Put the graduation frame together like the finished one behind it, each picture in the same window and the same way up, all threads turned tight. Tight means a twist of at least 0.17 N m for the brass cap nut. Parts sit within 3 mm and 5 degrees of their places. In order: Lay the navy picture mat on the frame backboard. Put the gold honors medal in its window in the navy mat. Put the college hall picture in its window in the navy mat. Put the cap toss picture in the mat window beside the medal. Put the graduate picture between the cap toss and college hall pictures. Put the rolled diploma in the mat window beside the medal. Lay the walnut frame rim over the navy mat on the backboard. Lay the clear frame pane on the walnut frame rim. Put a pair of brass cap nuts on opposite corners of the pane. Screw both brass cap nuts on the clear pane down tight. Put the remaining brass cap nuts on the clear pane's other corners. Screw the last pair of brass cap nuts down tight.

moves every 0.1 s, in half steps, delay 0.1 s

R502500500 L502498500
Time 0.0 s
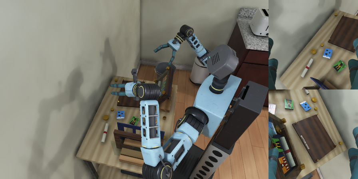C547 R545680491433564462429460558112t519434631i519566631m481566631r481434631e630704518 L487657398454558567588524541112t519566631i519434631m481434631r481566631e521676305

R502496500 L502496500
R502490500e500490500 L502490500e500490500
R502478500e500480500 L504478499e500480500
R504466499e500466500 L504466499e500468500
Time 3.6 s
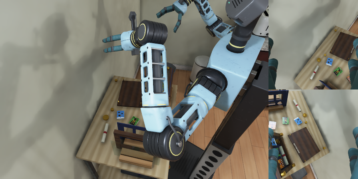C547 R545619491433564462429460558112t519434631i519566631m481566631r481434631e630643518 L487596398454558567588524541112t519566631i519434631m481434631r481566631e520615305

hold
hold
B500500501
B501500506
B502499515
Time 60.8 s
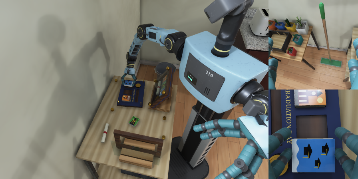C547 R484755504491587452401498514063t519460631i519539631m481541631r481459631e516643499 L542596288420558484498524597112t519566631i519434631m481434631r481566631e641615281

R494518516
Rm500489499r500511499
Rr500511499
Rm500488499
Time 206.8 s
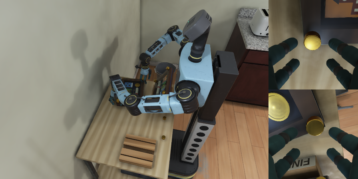C547 R519758518504600498548500588044t519470631i519530631m481530631r481470631e575675559 L464758457499600495599500488044t518530631i519470631m481470631r481530631e498686393

R496498506500484500500t500504500i500496500m500496500r500504500 L506500500500470500500t500496501i500504500m500504501r500496500
R493498514500466500500t500509499i500486497m500487498r500513498 L509500501500444500500t500492499i500513497m500512498r500486497
R493498516500452500500t500503500i500496500m500497500r500503500 L509498501500444500500t500497500i500504500m500503500r500497500
R496498512500448500500t500509498i500486496m500487497r500514497 L506498500t500491498i500514497m500514497r500486497
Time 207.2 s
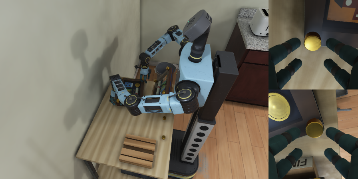C547 R518758519505600498536500593030t519476631i519522630m481523630r481477630e575674559 L465758457500600495600500508031t518524630i519477630m481477630r481522630e498686393

R500498506500460500500t500504501i500497501m500497501r500503501 Lt500497501i500502501m500503501r500497501
R502498504i500497501r500503501 Lt500497501i500502501m500503501r500497501
Rt500503501i500503501m500499501r500502501 Lt500497501i500497501m500501501r500498501
Rt500505500m500497501r500504501 Lt500496501m500503501r500496501
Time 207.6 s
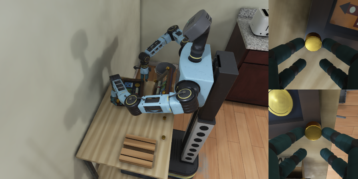C547 R518758520505600499520500598023t519480631i519520631m481519631r481482631e575674559 L465758457501600495599500514024t518520631i519479631m481481631r481518631e498686393

Rt500501500m500496500r500504500 Lt500495500m500504500r500495500
Rm500496500r500505500 Lt500500499m500504500r500495500
Ri500501500m500495500r500505500 Lt500501499i500499500m500505500r500495500
Rr500504500 Lm500504500
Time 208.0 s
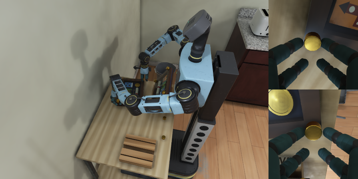C547 R518758521505600499519500598025t519481632i519522631m481514631r481487631e575674559 L465758457501600495599500514025t518519631i519478631m481486631r481512631e498686393

Rt500504499i500496499m500497499r500503499 Lt500499500i500501500m500503500
Rt500517493i500477491m500480489r500521489 Lt500485495i500522492m500519491r500480490
Rt500528485i500461478m500465476r500535475 Lt500474487i500538479m500534477r500466475
Rt500533480i500457470m500463469r500537468 Lt500469481i500543470m500537468r500462466
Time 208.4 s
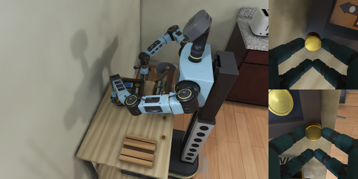C547 R518758520505600499519500598018t519483630i519518630m481506628r481496628e575674559 L465758457501600495599500514018t518516630i519482630m481494629r481504628e498686393

Rt500531481m500465471r500534470 Lr500465468
R502498499502502499500t499531482r500535470 Lt500469482i500543469m500536469r500464468
R501498497500516500500 L497498499502514499500
R500498496500530500500 L495498498502528499500
R500498494500542500500 L493498499500540500500
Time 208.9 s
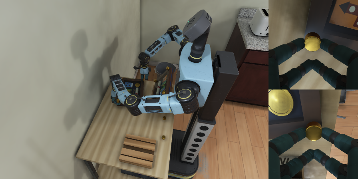C547 R518758520505600499523500597017t518484630i519518630m481505628r481496628e575675559 L465758457501600495599500511017t518515630i519482630m481494628r481503628e498686393

R500498494500544500500 L493498499501544502500
R500498494500534500500 L495498498501534502500
hold
hold
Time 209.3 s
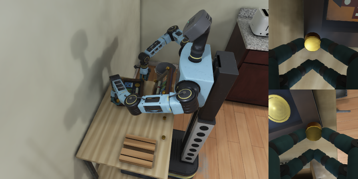C547 R517758519505600498540500592017t517484630i519518630m481505628r481496628e575675559 L464758457500600495600500493017t519515630i519482630m481494628r481503628e498686393

hold
hold
hold
Rt502524488i499465480m500472480r500528479 Lt500477488i500535479m500529479r500471478
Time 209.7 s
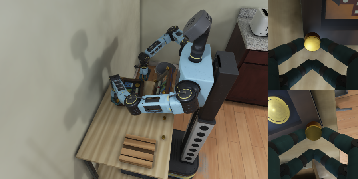C547 R518758519505600497544500590017t517484630i519518630m481505628r481496628e575675559 L464758457499600495599500489017t519515630i519482630m481494628r481503628e498686393

Rt500509497i500487495m500489495r500511494 Lt500492497i500513495m500511494r500489494
Rt499499500i500501500m500501500r500499500 Lt500501500i500499500m500499500r500501500
Rt499497500i500503500m500503500r500497500 Lt499503500i500497500m500497500r500503500
R500498500t500495500i500505500m500505500r500496500 Lt499504500i500495500m500496500r500505500
Rt501489500i500511500m500515501r500483501 L501498497t499511500i500489500m500485501r500518501
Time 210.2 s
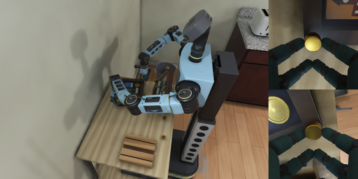C547 R517758519505600497544500590023t517481630i519520630m481508628r481493628e575675559 L464758457499600495599500489023t519519630i519479630m481491629r481506629e498686393

Rt502489500i500509500m500516502r500482502 Lt500511501i500491501m500484502r500518502
Rt501496501i500503501m500513502r500485502 Lt500505501i500497501m500487502r500515502
Rm500508502 Lm500492501r500508501
Rm500504501r500496501 Lt500498500
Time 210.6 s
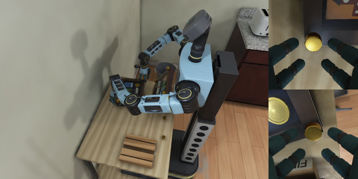C547 R517758519505600497544500590040t518472631i519528631m481524630r481476630e575675559 L464758457499600495599500489041t519528631i519472631m481476630r481524631e498686393

hold
Rr500498500
Rm500501500 Lr500501500
Rt501500500r500499500
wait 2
R503500501503472501500t500501500i500499500m500499500r500501500e494494500 L506498498500478500500t500498500i500504500m500503500r500497500
R504500505503450501500t500506500i500495500m500495500r500504500 L508500499500460500500t500492498i500512497m500511497r500488497
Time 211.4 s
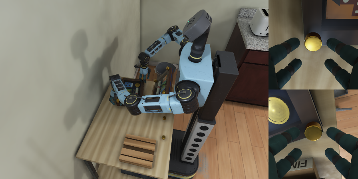C547 R517758519505600497544500590038t519473631i519527631m481527631r481473631e575675559 L464758457499600495599500489038t519527631i519473631m481474631r481527631e498686393

R504500505501450502500 L508500499500460500500t500495500i500505500m500504500r500496500
R503498503500468500500t500506500i500495500m500495500r500504500 Lt500496501i500504501m500503501r500497501
Rt500506500i500495500m500495500r500504500 Lt500498501i500502501m500501501r500498501
Rt500506500i500495500m500495500r500504500 Lt500496501i500504501m500503501r500497501
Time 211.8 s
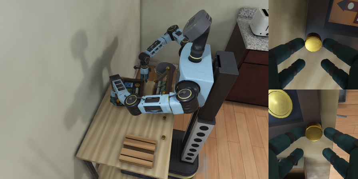C547 R518758520505600499522500597026t519480631i519522631m481522631r481477631e575674559 L465758457500600495600500507025t519521631i519480631m481479631r481521631e498686393

Rt500506500i500495500m500495500r500504500 Lt500495500i500501500m500504500r500496500
Rt500500499i500500499m500495500r500504500 Lt500497500m500504500r500496500
R502500499i500500499m500495500r500504500 Lt500500499m500504500r500495500
Rm500495500r500504500 Lm500504500r500495500
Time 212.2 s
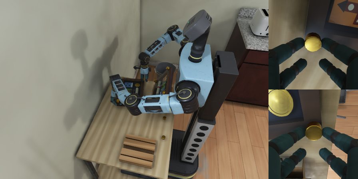C547 R518758520505600499521500598023t519482632i519520631m481516631r481482631e575674559 L465758457500600495600500508022t519518632i519480632m481483631r481516631e498686393

Rm500495500r500504500 Lm500504500r500495500
Ri500501500r500504500 Lm500504500
Rr500504500 Lt500495498i500509497m500507497r500493497
Rt499500500r500504500 Lt500482493i500528487m500524487r500476486
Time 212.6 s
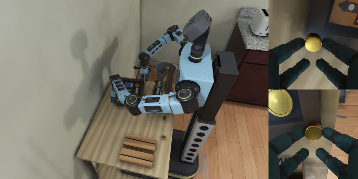C547 R518758520505600499521500598023t519481631i519521631m481511631r481486631e575674559 L465758457500600495600500508023t519519631i519480631m481487631r481511631e498686393

Rt500512496i500482494m500483492r500516493 Lt500472485i500542473m500536473r500463472
Rt500524489i500465482m500467478r500531480 Lt500469482i500545467m500535470r500465469
Rt500532481i500456469m500461465r500538467 Lm500535471r500465470
R503498497500506500500m500464468r500535470 L501494497500506500500
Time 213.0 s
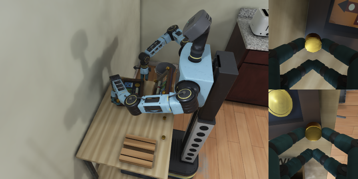C547 R518758520505600499522500598018t519483630i519517630m481504628r481494628e575674559 L465759457501600495600500508017t518516629i519483631m481495627r481504627e498686393

R499498492500538500500i500457469m500464468r500536470 L495494498500538500500
R497496488501568502500 L490494497500570500500i500545466
R497496488501568502500t500530483i500456468 L491494499503568501500
Rt501523488i500464479m500471478r500529479 Lt500477489i500537478m500528480r500472480
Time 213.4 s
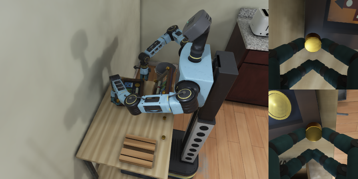C547 R517758520505600498535500594017t518484629i519518630m481503628r481494628e574674559 L464759457500600494600500493017t519516629i519483631m481495627r481504627e498686394

R502496495500522500500t501508497i500487495m500489494r500511494 Lt500492498i500514495m500510495r500490495
Rt501499500i500501500m500501500r500499500 L503496497500508500500t499501500i500499500m500499500r500501500
Rt500497500i500503500m500503500r500497500 Lt499503500i500497500m500497500r500503500
Rt500495500i500504500m500505500r500496500 Lt499505500i500496500m500496500r500504500
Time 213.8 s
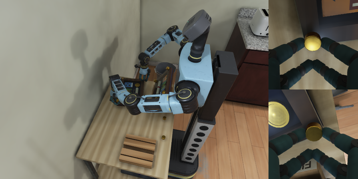C547 R517758519504600497553500585020t518483630i519519631m481505629r481493629e575675559 L463758458499600495597500474020t520517630i519481631m481493628r481505628e498685394

Rt500489500i500510500m500518501r500485501 Lt499511501i500492500m500485502r500516502
Rt500490501i500508500m500518502r500484502 Lt500508501i500492499m500484502r500517502
Rt500496501i500503500m500515502r500487502 Lt500504501i500496499m500486502r500515502
Rm500508501r500492501 Lr500509501
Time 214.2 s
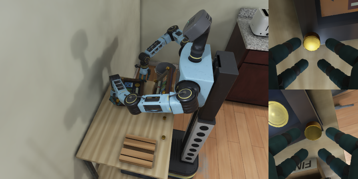C547 R517758519504600497553500585038t518473630i519527631m481518630r481481630e575675559 L463758458499600495596500473037t519526630i519473631m481482630r481518630e498685394

L501498497i500501500m500496501
hold
Lm500498500
Rm500501500 Lm500499500
hold
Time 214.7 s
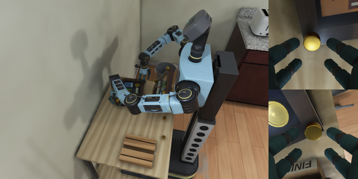C547 R517758519504600497553500585038t518473631i519527631m481526631r481473631e575675559 L463758458499600495596500473038t519527631i519473631m481473631r481526631e498685394

hold
R503498503500472500500t500502500i500497500m500497500r500503500 L506498500502472499500t500498500i500503500m500503500r500497500
R505498507500448500500t500508498i500488497m500488497r500512497 L508498499502450499500t500493499i500511498m500511498r500489498e504512505
R505498507500446500500t500504500i500496500m500496500r500504500 L508500499500450500500t500495500i500505500m500504500r500496500
Rt500504501i500497501m500497501r500503501 L506500498500466500500t500496500i500504500m500504500r500496500
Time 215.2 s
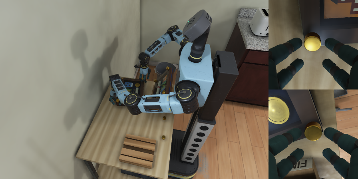C547 R518758520505600498540500592027t518478630i519521630m481521630r481479630e575675559 L464758458500600495599499488028t519523631i519478630m481479630r481521630e498685394

Rt500503501i500498501m500498501r500501501 Lt500496501i500498501m500503501r500497501
Rt500504501i500497501m500497501r500503501
R501500497t500505500i500496500m500496500r500504500 Lt500495500m500504500r500496500
Rt501500500i500501500m500496500r500504500 Lt500499499m500504500r500496500
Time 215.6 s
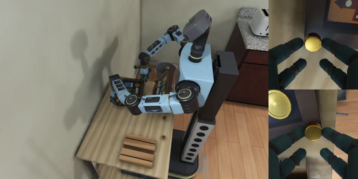C547 R518758520505600498530500595023t518481632i519520631m481518631r481481631e575674559 L464758458500600495600500498025t519519632i519478631m481482631r481518631e499687394

Ri500501500m500495500r500505500 Lm500504500r500496500
Rm500495500 Lm500504500r500496500
Rm500495500r500504500 Lm500504500r500496500
Rt500502500i500498500m500497500r500503500 Lt500497500i500505499m500504499r500496499
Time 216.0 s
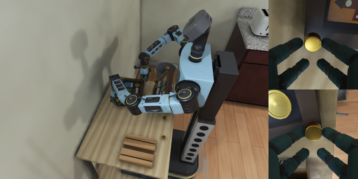C547 R518758520505600498530500595024t519480631i519520631m481513631r481486631e575674559 L464758458500600495600500498025t519519631i519477631m481487631r481513631e499687394

Rt500515495i500478492m500481491r500519491 Lt500486494i500523491m500520490r500480490
Rt500526487i500462478m500467477r500534477 Lt500475487i500538479m500534477r500466477
Rt500532481i500455467m500463468r500538468 Lt500469481i500543469m500536469r500464469
R501498497501506502500m500466470r500534470 L499496498501506502500t500470482i500543470m500534471r500466471
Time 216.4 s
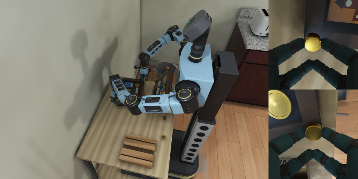C547 R518758520505600498530500595018t519484630i519518631m481504628r481495628e575674559 L464758458500600495600500498018t519516630i519482630m481495628r481505628e499687394

R500496494503538501500t499531482i500455466m500465470r500535470 L496496500501538502500m500534471r500466471
R498496490503570501500 L489496500501570502500
R498496490500570500500 L489496500500570500500
R499496492500548500500t501524488i500463477m500472479r500528480 Lt499477489i500535480m500528480r500472480
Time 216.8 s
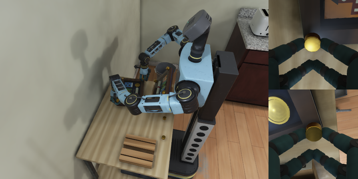C547 R517758519504600498552500585017t517484630i519518631m481504628r481495628e575675559 L463758458498600495596500473017t520515629i519482630m481495627r481504627e498686394

Rt501508497i500486495m500489495r500511495 Lt499492497i500513495m500510494r500490494
Rt501499500i500501500m500501500r500499500 Lt499501500i500499500m500499500r500501500
Rt501497500i500503500m500503500r500497500 Lt500504500i500497500m500497500r500503500
Rt501495500i500504500m500504500r500496500 L504498498t500505500i500496500m500496500r500504500
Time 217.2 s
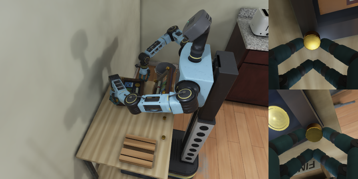C547 R517758519504600497560500580023t518482630i519521631m481507629r481492628e575675559 L462758458498600495593500464022t519517629i519479630m481493628r481507628e498685395

Rt501489500i500509499m500516501r500485501 Lt500512501i500491500m500485502r500516502
Rm500517502r500484502 Lt500508501i500491500m500484502r500517502
Rt500496501i500504500m500515502r500486502 Lt500504501i500496500m500486502r500514502
Li500501501m500491502r500508502
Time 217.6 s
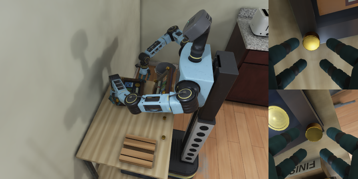C547 R517758518504600497561500580040t518472630i519528631m481522630r481478630e575675559 L462758458498600495593500464039t519527630i519471631m481478630r481522630e498685395

Rm500505501r500495501 Lm500495501r500505501
Ri500499500 Lt500501501
Li500501500
hold
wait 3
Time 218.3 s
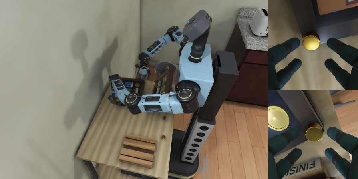C547 R517758518504600497561500580038t518473631i519527631m481527631r481473631e575675559 L462758458498600495593500464038t519528632i519473631m481473631r481527631e498685395

hold
hold
hold
hold
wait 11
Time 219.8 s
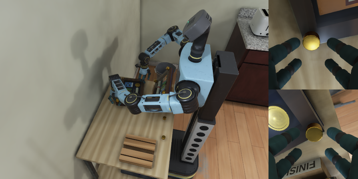C547 R517758518504600497561500580038t518473631i519527631m481527631r481473631e575675559 L462758458498600495593500464038t519528632i519473631m481473631r481527631e498685395

hold
hold
hold
hold
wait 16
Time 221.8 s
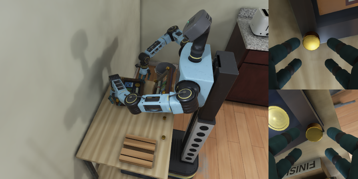C547 R517758518504600497561500580038t518473631i519527631m481527631r481473631e575675559 L462758458498600495593500464038t519528632i519473631m481473631r481527631e498685395

hold
hold
hold
hold
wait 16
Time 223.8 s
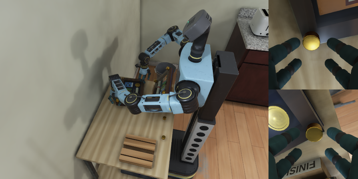C547 R517758518504600497561500580038t518473631i519527631m481527631r481473631e575675559 L462758458498600495593500464038t519528632i519473631m481473631r481527631e498685395

hold
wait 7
R502484499 L501484497
R502468499t500499500m500501500r500499500 L501468497i500499500m500499500
R501448497 L501448497
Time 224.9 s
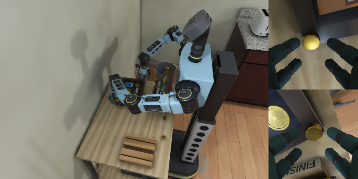C547 R517757519504600497561500580038t518473631i519527631m481527631r481473631e575675559 L462757458498600495593500464038t519528632i519473631m481473631r481527631e498685395

R501436497e504474505 L503436497
R503428497 L503428497
R501426497 L503426497
R501440497 L501438497
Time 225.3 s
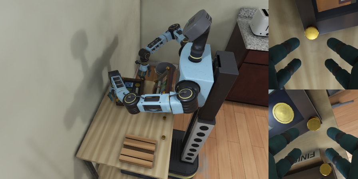C547 R517748518504600497561500579039t518472631i519527631m481527631r481473631e576672560 L462748458498600495593500464039t519528632i519473631m481473631r481527631e496682392

R502456499 L501456497
R501476497
L502488499
hold
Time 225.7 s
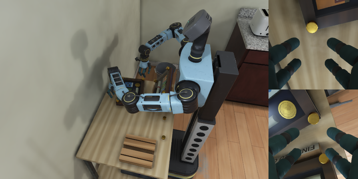C547 R517741519504600497561500580039t518472631i519527631m481527631r481473631e578669561 L462741458498600495593500464039t519528632i519472631m481473631r481527631e495678391

hold
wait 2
R502492499 L501492497
R502480499e498482501 L501480497e501486502
R501462497e498468501 L501464497e500470500
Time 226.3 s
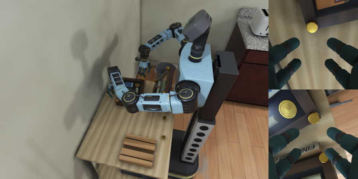C547 R517740519504600497561500580039t518472631i519527631m481527631r481473631e578669561 L462740458498600495593500464039t519528632i519472631m481473631r481527631e495678391

R501446497e498456501 L503446497e500456500
R503440497e500450500 L503440497e500450500
R504444498e498450501 L503442497e501448502
R504446498e497450499 L501446497e501450502
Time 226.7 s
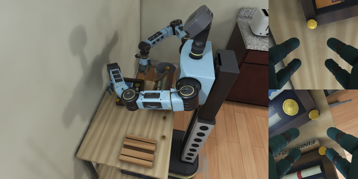C547 R517732518504600497561500580039t518472631i519527631m481527631r481473631e578661561 L462732458498600495593500464039t519528632i519472631m481473631r481527631e495671391

R502452499e497454499 L501452497e502452504
R501450497e497450499 L501450497e502450504
R501446497e497448499 L501448497e502446504
R501442497e497444499 L501444497e501444502
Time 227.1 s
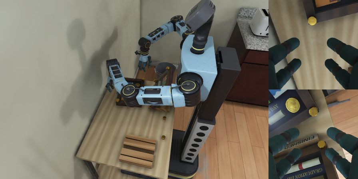C547 R517724519504600497561500580039t518472631i519527631m481527631r481473631e578654561 L462724458498600495593500464039t519528632i519472631m481473631r481527631e495663391

R501444497e497446499 L503446497e501446502
R501444497e497446499 L503444497e501446502
R501444497e497446499 L501442497e501444502
R501444497e497446499 L501444497e502446504
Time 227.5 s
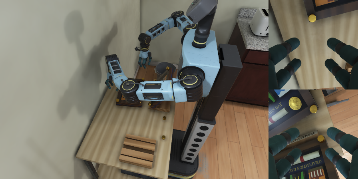C547 R517715518504600497561500580039t518472631i519527631m481527631r481473631e578645561 L462715458498600495593500464039t519528632i519472631m481473631r481527631e495654391

R501444497e497444499 L501444497e502444504
R503442497e497442499 L503442497e502442504
R503446497e496442500 L503446497e502442504
R503456497e496448500 L503456497e502450504
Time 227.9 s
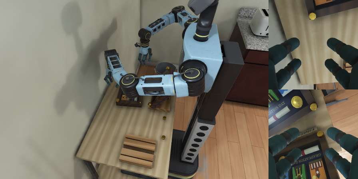C547 R517707518504600497561500579039t518472631i519527631m481527631r481473631e578636561 L462707458498600495593500464039t519528632i519472631m481473631r481527631e495645391

R502472499
hold
L502494499
R501496497
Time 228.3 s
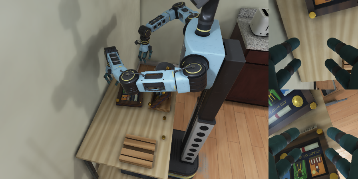C547 R517704519504600497561500580039t518472631i519527631m481527631r481473631e578632561 L462704458498600495593500464039t519528632i519472631m481473631r481527631e495641391

hold
hold
hold
B500499508
B499496523
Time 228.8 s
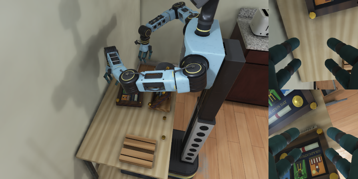C547 R517703518504600497560500580039t518472631i519527631m481527631r481473631e577632561 L462703458498600495593500464039t519528632i519472631m481473631r481527631e495641391

B498493542
B498491556
B498490562
B498490560
